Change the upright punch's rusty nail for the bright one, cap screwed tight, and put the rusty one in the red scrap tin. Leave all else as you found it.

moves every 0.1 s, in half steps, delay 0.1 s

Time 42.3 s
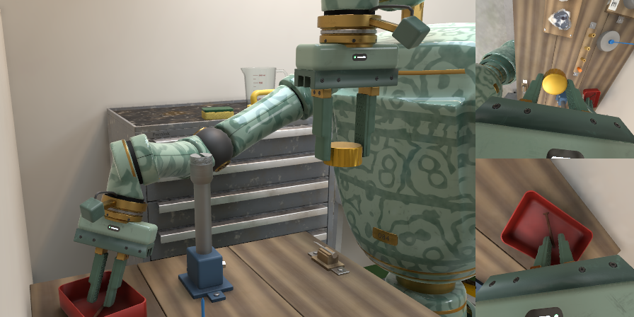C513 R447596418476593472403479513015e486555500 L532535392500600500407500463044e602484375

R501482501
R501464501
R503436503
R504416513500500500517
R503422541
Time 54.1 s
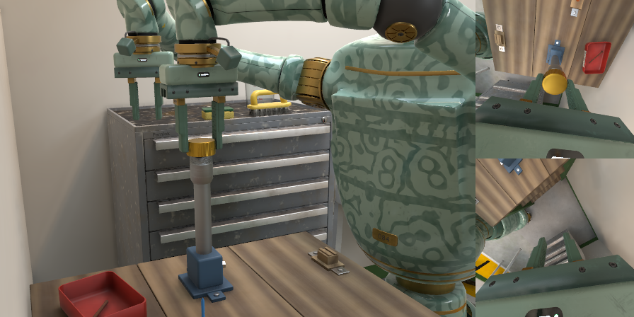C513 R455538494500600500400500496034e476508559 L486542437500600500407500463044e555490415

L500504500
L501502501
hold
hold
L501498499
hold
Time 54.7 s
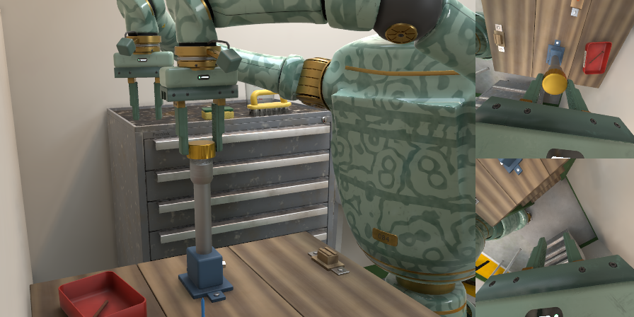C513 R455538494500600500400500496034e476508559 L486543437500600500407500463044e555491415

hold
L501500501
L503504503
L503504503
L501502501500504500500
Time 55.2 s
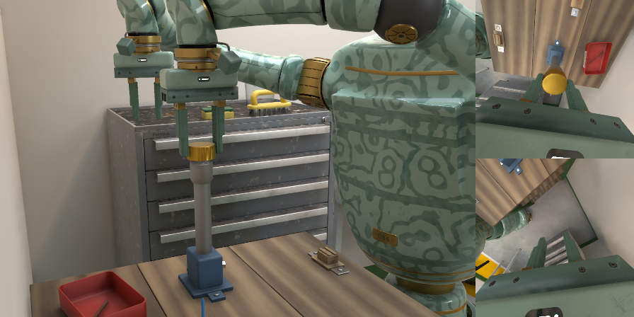C513 R455538494500600500400500496034e476508559 L486544437500600500407500463044e555491415

L501500501500528500500
L501500501501554501500
L501500501501580501500
L501500501501598501500
L501500501500606503500e491540484
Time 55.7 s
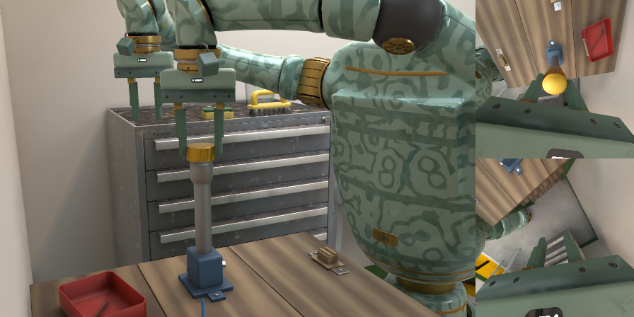C513 R455538494500600500400500496034e476508559 L486544437500600500402500520044e553495412

L501500501500606503500
L501500501500608503500
L501500501500608503500
L501500501503606503500
L501500501503606503500
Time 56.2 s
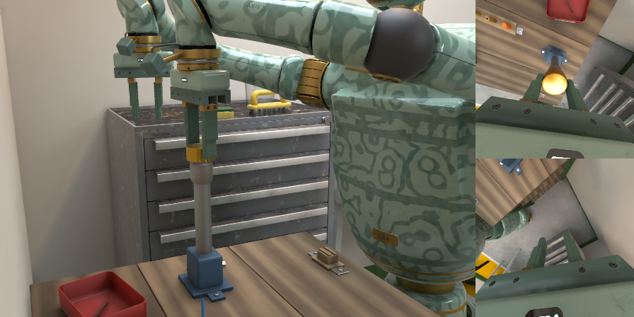C513 R455538494500600500400500496034e476508559 L486544437500600499456501590044e551503410

L501500501503606503500
L501500501501608501500
L501500501501608501500
L501500501501604501500
L501500501501606501500
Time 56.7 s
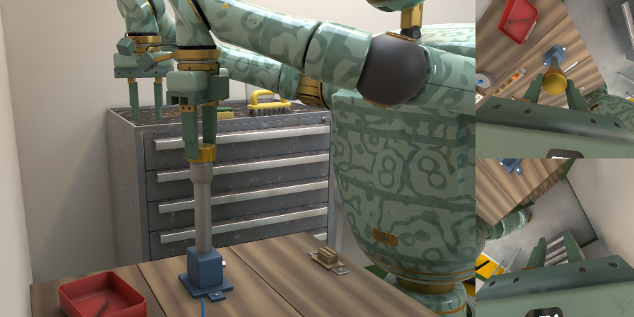C513 R455538494500600500400500496034e476508559 L486544437500600499554500584044e550510410

L501500501501606501500e499512501
L501500501501606501500e501502499
L500500500501608501500e501502499
L500500500500606503500e500500497
L501500501500604503500e500500497
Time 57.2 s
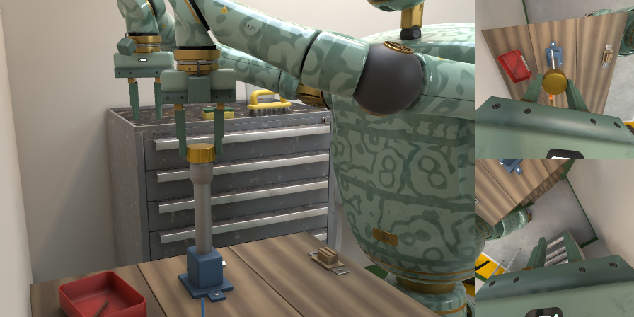C513 R456538494500600500400500496034e476508559 L486544437501600500600499499044e549513411

L501500501500608503500e503502497
L501500501501608504500e502504496
L501500501501606504500e499502496
L501498501501606504500e500506494
L501498501501606504500e499506496
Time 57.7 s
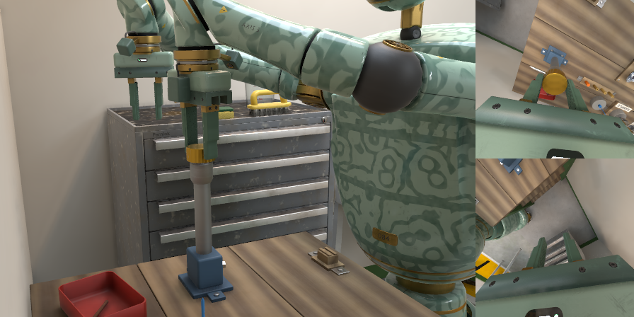C513 R455538494500600500400500496034e476508559 L486545437501600500552499415044e549513411

L501498501501606504500e503502494
L501498501503608503500e502502496
L501500501501606501500e499502499
L501500501501606501500e500502497
L501498501501606501500
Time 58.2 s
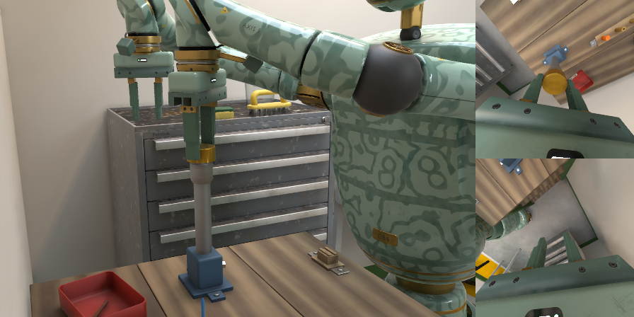C513 R455538494500600500400500496034e476508559 L486545437500600499454499411044e549514411

L501498501501606501500
L501500501501604501500
L500500500501588501500
L500500500501568501500
L500500500501538501500
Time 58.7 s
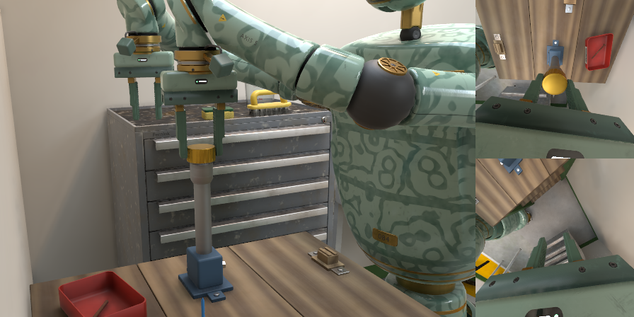C513 R456538494500600500400500496034e476508559 L486545438500600500401500488044e547519413

hold
hold
L500500500500500500511
hold
hold
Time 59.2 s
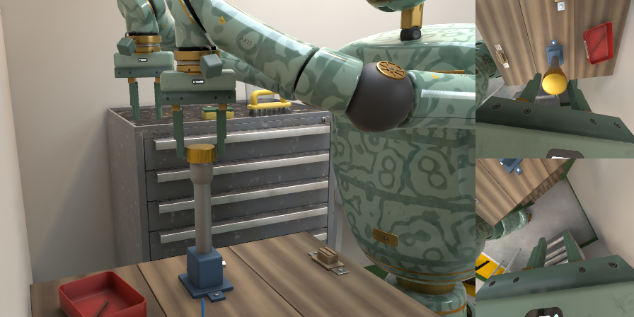C513 R455538494500600500400500496034e476508559 L486545437500600500400500494055e547520413

hold
L503498500499494501500
L503498500500472500500
L501498501500446500500
L501498501500422500500
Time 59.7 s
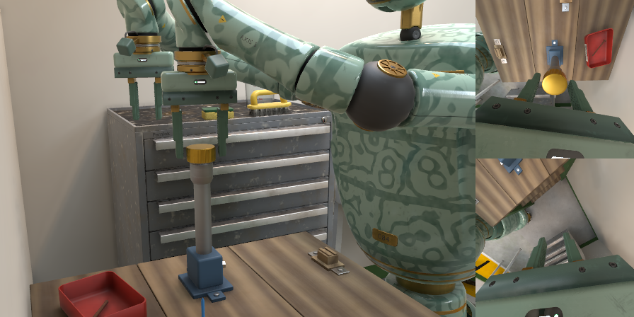C513 R455538494500600500400500496034e476508559 L486545437500600500402500479055e547519413

L501498501500402500500
L500498500501394499500
L501498501501394499500
L503498500500396500500
L503498500500394500500
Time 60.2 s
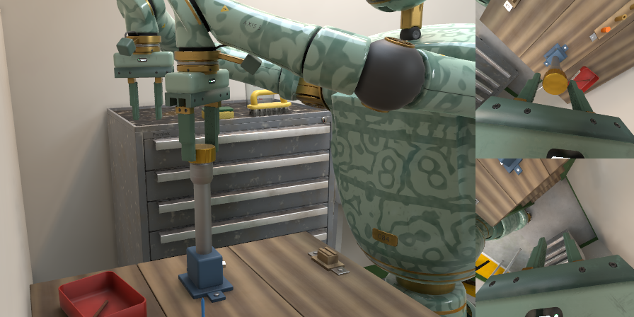C513 R455538494500600500400500496034e476508559 L486545437500600500469500405055e550510410

L501498501501394499500
L500498500501394499500
L500498500501394499500
L501498501501394499500
L501498501500394497500
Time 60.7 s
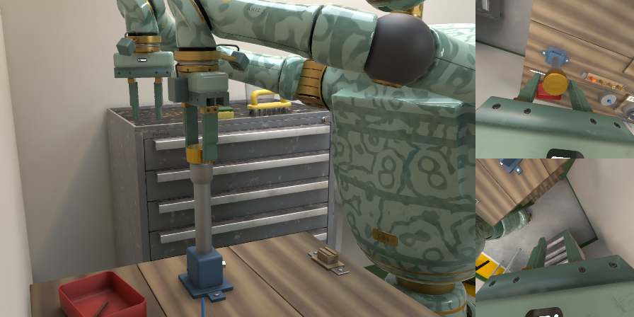C513 R455538494500600500400500496034e476508559 L486545437500600500565501424055e552503410

L501498501500394497500
L501498501500394500500
L503498500500394500500e501488501
L503498500501396499500e499496501
L501500499501394499500e499496501
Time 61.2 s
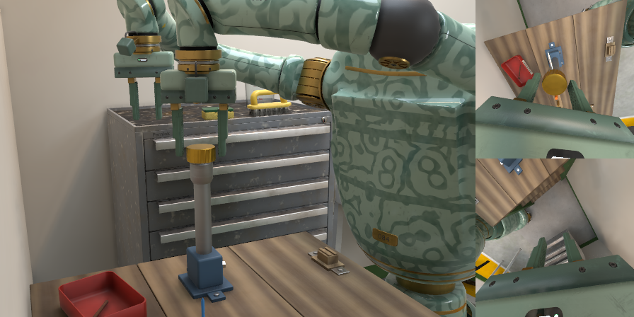C513 R456538494500600500400500496034e476508559 L486545437500600500599500515055e553498411

L501498499500392497500e503500500
L501500501500394497500e501502501
L501500501500394500500e500504497
L501498501500394500500e499502499
L503498500501394499500e499496501
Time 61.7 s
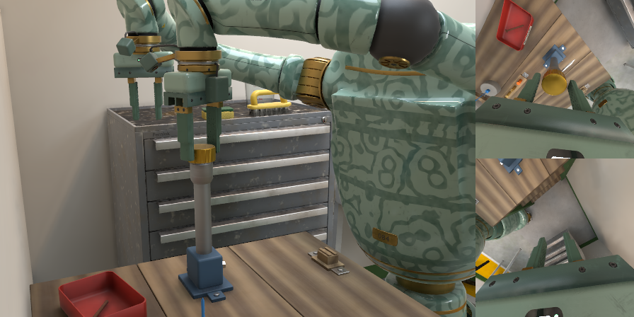C513 R456538494500600500400500496034e476508559 L486545437499600500539500592055e553498411

L501498501501392499500e501496501
L500498500500394497500e498502504
L500498500500394497500e500502503
L501500501500392500500e501500499
L503500500500394500500e500500497
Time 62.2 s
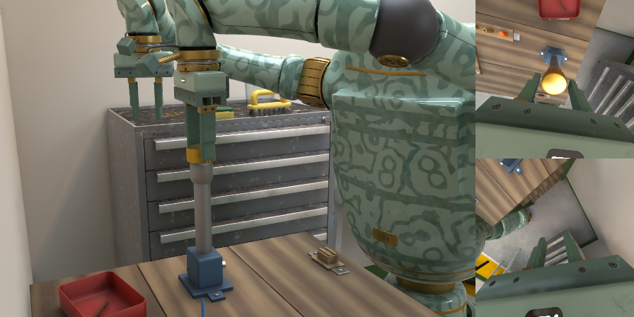C513 R455538494500600500400500496034e476508559 L486545437500600500442500581055e553498411

L503498500501394499500e501498499
L503498500501392499500
L501498501500394500500
L501498501500398500500
L501498501501412499500
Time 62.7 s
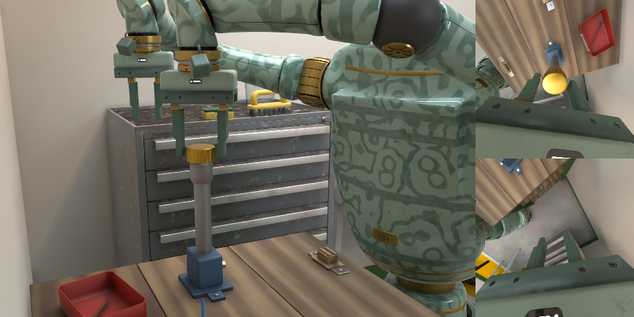C513 R455538494500600500400500496034e476508559 L486545437500600500400500504055e554495412

L500498500501432499500
L500500500500462500500
hold
hold
L503498500500500500460
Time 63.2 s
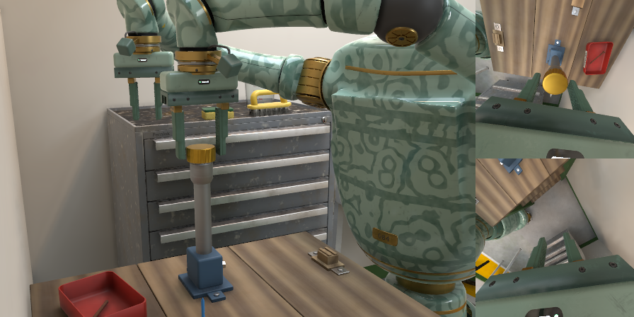C513 R455538494500600500400500496034e476508559 L486545437500600500407500463055e555491414

L501498501500500500460
L501498501500502500460
L501498501500502500490
L501498501500504500490
L501498501500526500490
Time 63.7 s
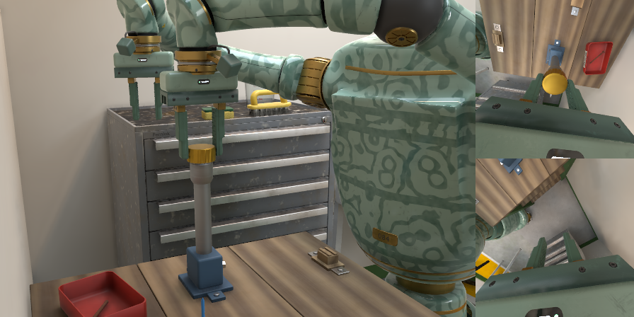C513 R455538494500600500400500496034e476508559 L486545437500600500407500464045e555492414

L501498501500554500500
L501498501499580501500
L501498501500598503500
L501498501500606503500
L501498501500606503500
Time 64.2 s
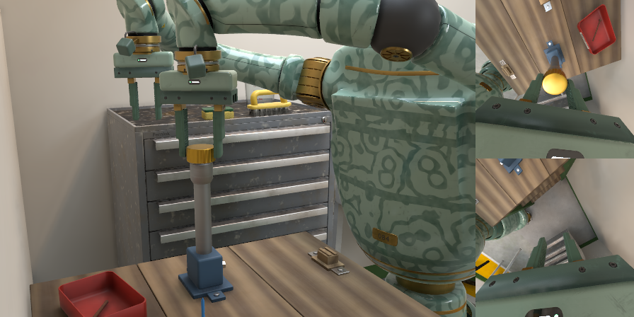C513 R455538494500600500400500496034e476508559 L486545437500600500408500539045e553497411

L501498501501608501500
L501498501501606501500
L500498500501606501500
L500498500503606503500
L500498500503604503500
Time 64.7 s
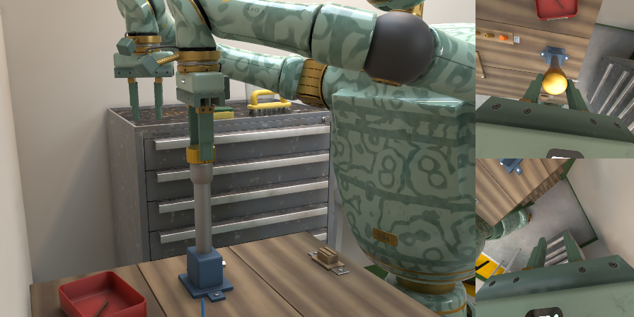C513 R456538494500600500400500496034e476508559 L486545437501600499475501597045e551504410

L501498501503606503500
L501498501501608501500
L501498501501608501500e491536505
L501498501501606501500
L501498501500604503500e494510503
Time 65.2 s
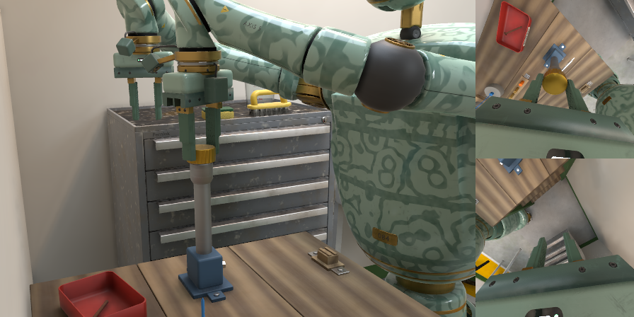C513 R455538494500600500400500496034e476508559 L486545437500600500577500564045e549514411

L501498501500604503500e499498499
L501498501500606503500e497500500
L501498501500608503500e503502497
L501498501500606503500e503502497
L501498501500606503500e503502497
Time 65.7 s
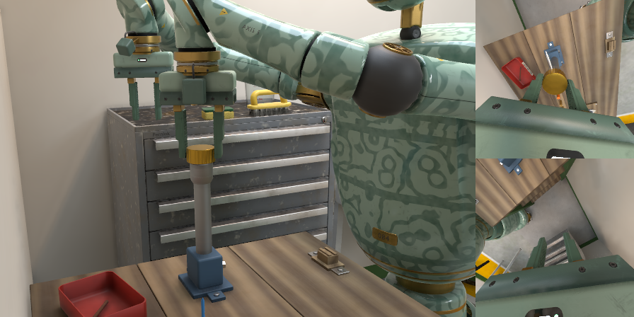C513 R455538494500600500400500496034e476508559 L486545437501600500595499469045e549514411

L501498501501606504500e499502496
L501498501501606504500e499500496
L501498501501606504500e499502496
L501498501503608503500e502502496
L501498501501608501500e501500499
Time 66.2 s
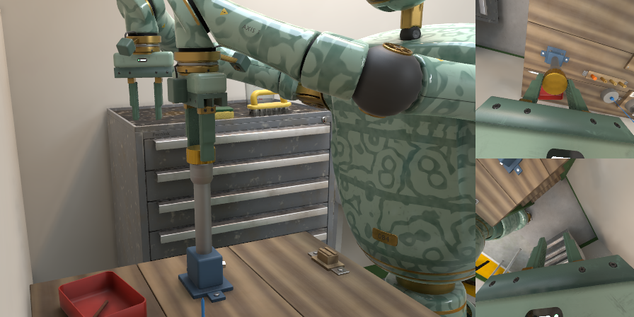C513 R455538494500600500400500496034e476508559 L486545437500600499523499403045e549514411

L503498500501606501500e503504497
L503498500501606501500e500504497
L503498500501608501500e500504497
L503498500501608501500
L503498500501606501500
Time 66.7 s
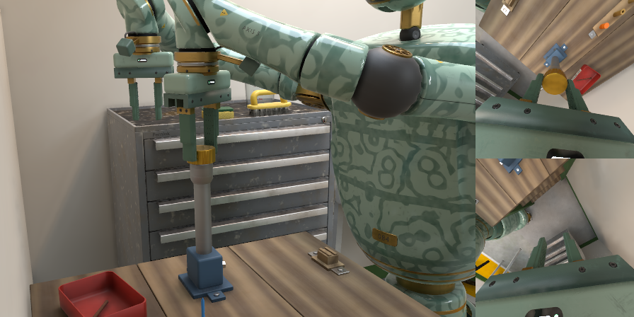C513 R455538494500600500400500496034e476508559 L486545437500600500429500429045e548516411

L503498500501602501500
L503498500501588501500
L501498499500568503500
L501498499500536503500
L501498499499510501500
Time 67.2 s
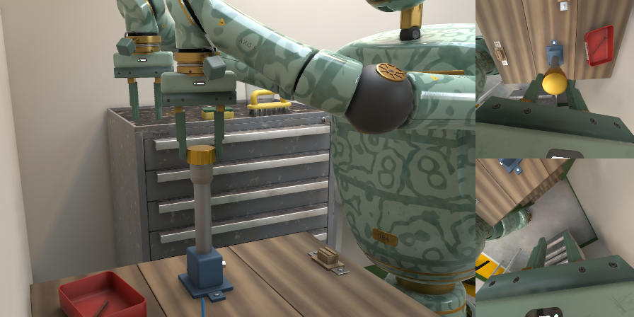C513 R455538494500600500400500496034e476508559 L486545438500600500400500492045e547520413

hold
hold
L501498499499500501511
hold
hold
L501500501
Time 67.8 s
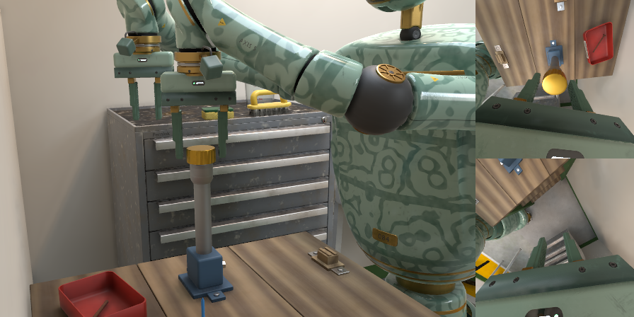C513 R456538494500600500400500496034e476508559 L486545437500600500400500494056e547521413

L501500501500484500500
L501498501501458499500
L501498501501432499500
L501498501500410500500
L501498499500398500500
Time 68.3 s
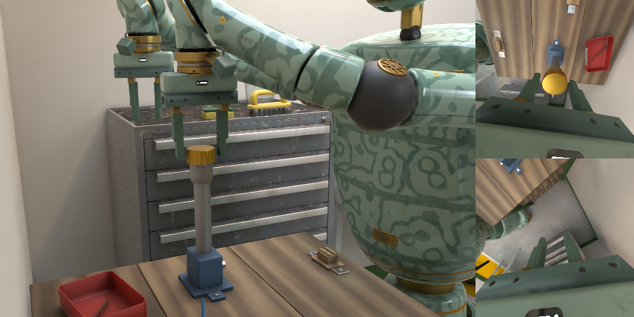C513 R455538494500600500400500496034e476508559 L486545438500600500407500464056e548518412

L501498499500394500500
L501498501501394499500
L501498501501396499500
L501498501501394499500
L501498501501396499500
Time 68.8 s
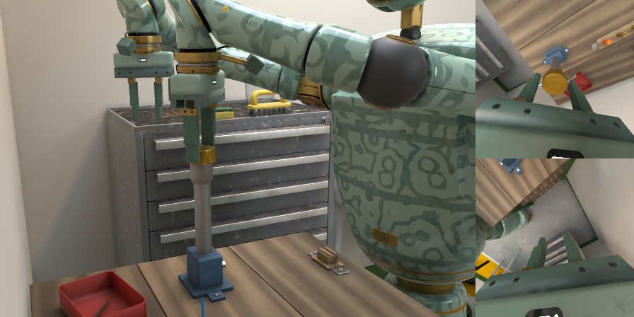C513 R455538494500600500400500496034e476508559 L486545437500600500489500401056e550509409

L501498501499394499500
L501498501499394499500
L501498501501394499500
L501498499501392499500
L501498499501396499500
